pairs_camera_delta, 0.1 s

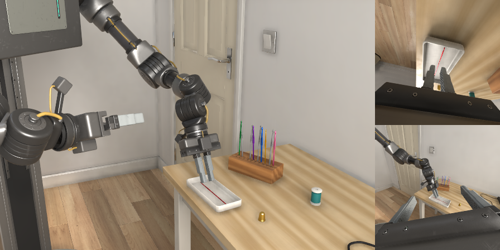R -146 -4 815, 60 -11 79, 78 -15 -61, 110. L 57 152 1120, 22 97 -12, 89 -15 43, 14. Camera 543, 0 -95 -32

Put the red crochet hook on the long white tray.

R: position x=+0 y=+0 z=+0 | L: position x=+0 y=+0 z=+1 rotation rx=+0.0 ry=+0.0 rz=+0.2
